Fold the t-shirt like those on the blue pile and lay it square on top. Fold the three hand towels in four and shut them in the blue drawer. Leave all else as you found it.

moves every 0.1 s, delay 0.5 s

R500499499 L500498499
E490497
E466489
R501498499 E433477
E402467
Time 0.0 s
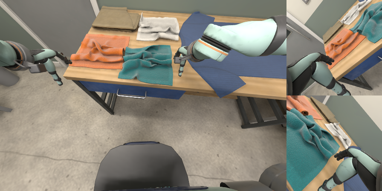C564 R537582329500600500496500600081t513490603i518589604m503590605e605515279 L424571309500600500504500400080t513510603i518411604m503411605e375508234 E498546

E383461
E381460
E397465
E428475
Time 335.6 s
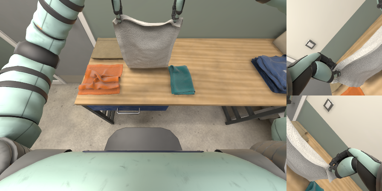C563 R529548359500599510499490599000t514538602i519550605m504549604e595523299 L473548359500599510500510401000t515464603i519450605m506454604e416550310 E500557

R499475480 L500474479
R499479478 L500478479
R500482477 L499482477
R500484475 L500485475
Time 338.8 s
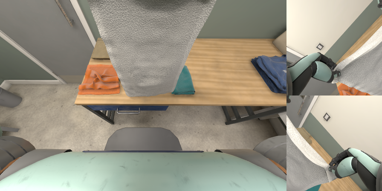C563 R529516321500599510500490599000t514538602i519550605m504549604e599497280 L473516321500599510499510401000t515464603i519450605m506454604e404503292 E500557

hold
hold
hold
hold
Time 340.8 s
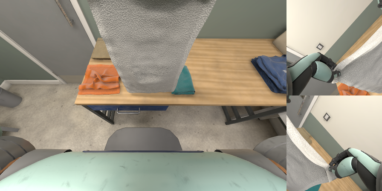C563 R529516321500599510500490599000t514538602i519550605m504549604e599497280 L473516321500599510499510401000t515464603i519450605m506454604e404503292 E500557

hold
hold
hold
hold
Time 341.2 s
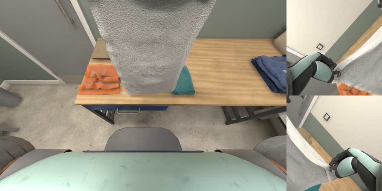C563 R529516321500599510500490599000t514538602i519550605m504549604e599497280 L473516321500599510499510401000t515464603i519450605m506454604e404503292 E500557

hold
hold
hold
hold
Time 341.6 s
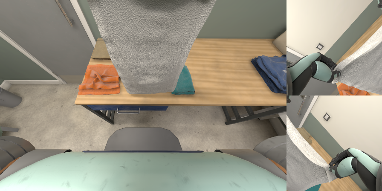C563 R529516321500599510500490599000t514538602i519550605m504549604e599497280 L473516321500599510499510401000t515464603i519450605m506454604e404503292 E500557

hold
hold
hold
hold
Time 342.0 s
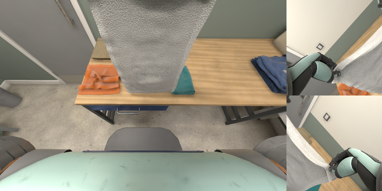C563 R529516321500599510500490599000t514538602i519550605m504549604e599497280 L473516321500599510499510401000t515464603i519450605m506454604e404503292 E500557

hold
R496501499 L497501499
R493505499 L493504500
R490508500 L490507501
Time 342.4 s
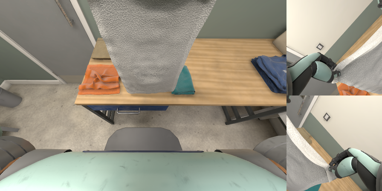C563 R529516321500599510500490599000t514538602i519550605m504549604e599497280 L473516321500599510499510401000t515464603i519450605m506454604e404503292 E500557

R489509501 L488508502
R489511503 L488509504
R489513505 L489511507e492517504
R492514509 L493513511500499500500e496518507
R495515514 L497515516e499520510
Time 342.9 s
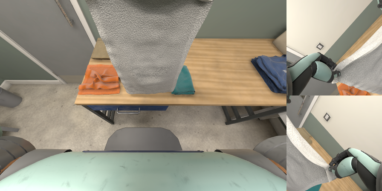C563 R527517321500599510500490599000t514538602i519550605m504549604e598496281 L471517321500599510499510401000t515464603i519450605m506454604e402504292 E500557

R499515519 L501514520e504521513
R502515523 L503514523e506522514
R503514525 L503513525e507523514
R502512525e497520515 L501511526e508524514
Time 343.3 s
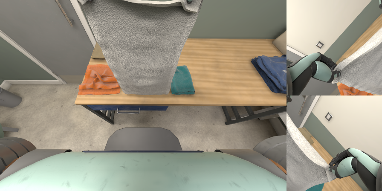C563 R523523323500600510500490599000t514538602i519550605m504549604e595497285 L467522324500599510499510401000t515464603i519450605m506454604e398510292 E500557

R500511525 L500510525e508524512
R500510525 L499510524e508524511
R500509524501501500500 L499509523
R500509523502501500500 L500510521502500500500
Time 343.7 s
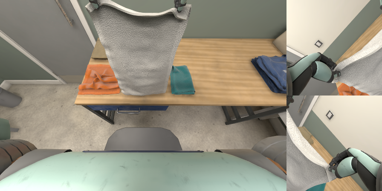C563 R521530332500600510500490600000t514538602i519550605m504549604e594503290 L466529333500600510500510400000t515464603i519450605m506454604e399518297 E500557

R499511521502500500500 L500511520503500500500
R500511521502500500500 L500511520
R500512520503500500500 L501511520502500500500
R501512520 L501512520503500500500e510524506
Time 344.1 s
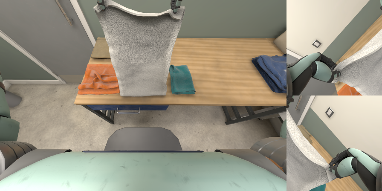C563 R522535343500600509499491600000t514538602i519550605m504549604e592510296 L466534344500600510500510400000t515464603i519450605m506454604e402528302 E500557

R501512519502500501500 L500512519503500500500e510524505
R500512518503500500500 L500512518
R500513518503500500500 L501513517502500500500
R500513518503500500500 L501513517503500500500
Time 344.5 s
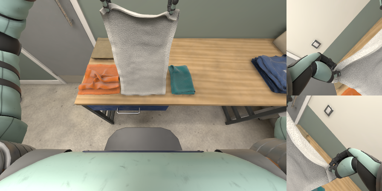C563 R521541354501599511500489599000t514538602i519550605m504549604e590516300 L466539355500599512500512401000t515464603i519450605m506454604e405536305 E500557

R500513518 L500513518503500500500
R500514518502500500500 L500514517503500500500
R501514517503500500500 L500515516503500500500
R500515516503499500500 L500514516503500500500
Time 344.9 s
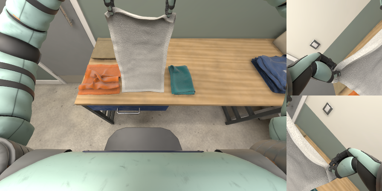C563 R522547363500599514500486599000t514538602i519550605m504549604e588522303 L466546364500599514500514401000t515464603i519450606m506453604e409545307 E500557

R500515516503500500500 L500515516503500500500
R500516515503500500500 L500516514503500500500
R500517514503500501500 L500516513503500500500
R500518513503500501500 L500517512503500500500
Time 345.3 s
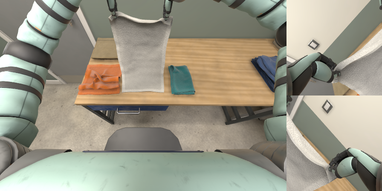C563 R522554372501599517500483599000t514538602i519550605m504549604e586528306 L466553373500598518500518402000t515464603i519450606m506453604e412552308 E500557

R500519511503500500500 L500518511503500500500
R500519510503500500500 L500520510
R500520508502500500500 L500520508502500500500m498511494
R501521507502500500500 L500520507503500500500
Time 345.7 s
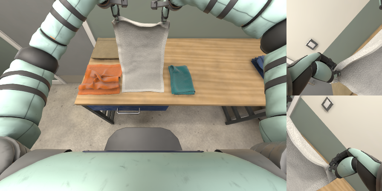C563 R522562380501598521500479598000t514538602i519550605m504549604e584534307 L466560381500598521500521402000t515464603i519450606m506453604e414556308 E500557

R500521506502500500500 L500520505
R500520504502500500500 L500520504502500500500t504467478i497527485
R500518503502500500500 L500519503502500499500
R500517503502500500500 L500516502
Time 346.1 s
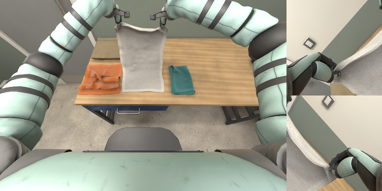C563 R522571386500597525500475597000t514538602i519550605m504549604e583540309 L466569386499597524500524403000t515463603i519450606m506453604e415561307 E500557

R500514502 L500514501501500500500
R500512501501500500500 L500511501502500500500
R500510500501500500500 L500509501
R500507500501500500500 L500507500
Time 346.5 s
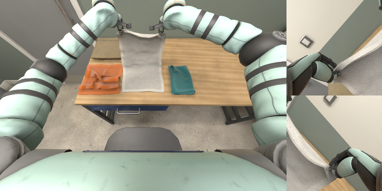C563 R522581390500596527500473596000t514538602i519550605m504549604e581546309 L466579390499596527500527404000t515463603i519450606m502455604e415566306 E500557

R500503499 L500503499
L500500499
hold
hold
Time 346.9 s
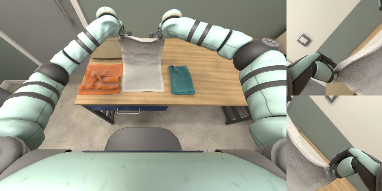C563 R522588391500596529500471596000t514538602i519550605m504549604e581551309 L466586391500596529500529404000t515463603i519450606m502455604e415570305 E500557

hold
hold
hold
hold
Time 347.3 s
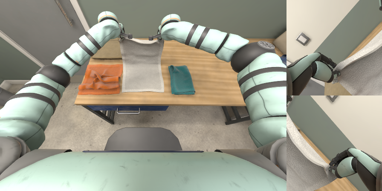C563 R522590392500596529500471596000t514538602i519550605m504549604e580552309 L466589392500596530500530404000t515463603i519450606m502455604e415571304 E500557

hold
hold
hold
hold
hold
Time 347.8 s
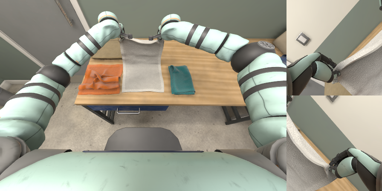C563 R522590392500596529500471596000t514538602i519550605m504549604e580552309 L466589392500596530500530404000t515463603i519450606m502455604e415571304 E500557

R502503498 L500503496
R503508496 L501508494
R504512494 L501511493
R505513492 L501513490
R505513489501500500500e507506496 L502513486501501500500
R503511485502500500500e508506496 L501512483502501500500
R501507480502500500500e510507495 L500508479502500500500
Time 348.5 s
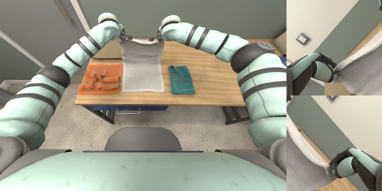C563 R522592391500596529500471596000t514538602i519550605m504549604e581553309 L466590391500596530500530404000t515463603i519450606m502455604e415571304 E500557

R500504477503500500500e511507494 L499505477502500500500
R499503476503500500500 L500503476503500500500
R499503475502500500500 L499503475
R499505475501500500500 L499506475502500500500i497528485
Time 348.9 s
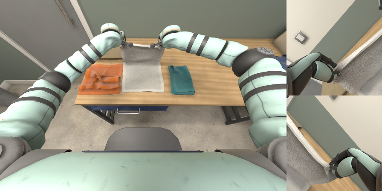C563 R524598388500595531500469595000t514538602i519550605m504549604e584556307 L467596387500595531499531405000t515463603i519450606m502455604e413576301 E500557

R499507477501500500500 L500508476
R500510478502500500500 L500511477501500500500e493510489
R500512478 L500513477501500500500e493509488
R500514479501500500500 L500514478502500500500e494511487
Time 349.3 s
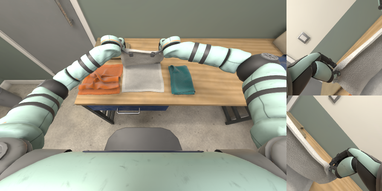C563 R524601378500594535500465594000t514539602i519550605m504549604e589559305 L467599377500594534500534406000t515463603i519450606m502455604e409582296 E500557

R500515479501500500500 L500515479
R500516480502500500500 L500517479501500500500
R500516481502500500500e502512494 L500517480502500500500
R500517481502500500500e502511494 L500517481502500500500
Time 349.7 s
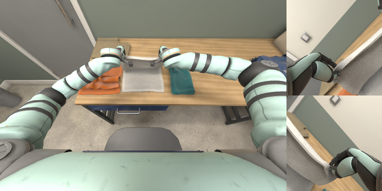C563 R524605368500593537500463593000t514539602i519550605m504549604e593563302 L467604367500593537500537407000t515463603i519449606m502455604e405587291 E500557

R500517482502500500500 L500517481
R500516483 L500517482502500500500
R500516483502500500500 L500518483
R500517484 L500518483502500500500
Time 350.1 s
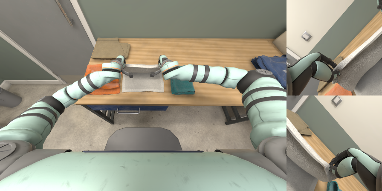C563 R524612360500592539500461592000t514539602i519550605m504549605e595569298 L467611358500592539500539408000t515463603i519449606m502455604e402593284 E500557

R500517485502500500500 L500517484502500500500e496506489
R500516486503500500500 L500516485502500500500
R500514487503500500500e498510495 L500515487503500500500
R500513489503500499500 L500513489503500500500
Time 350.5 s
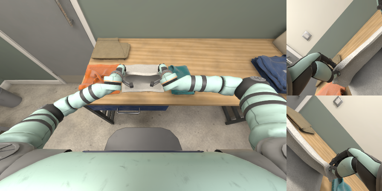C563 R524620353500591542500458591000t514539602i519550605m504549605e596575295 L467620350500591542500542409000t515463603i519449606m502455604e400598277 E500557

R500511491 L499511491502500501500
R500508493501500500500 L500508493502500500500
R500505495501500500500 L500506494
R501502497501500500500 L500503496
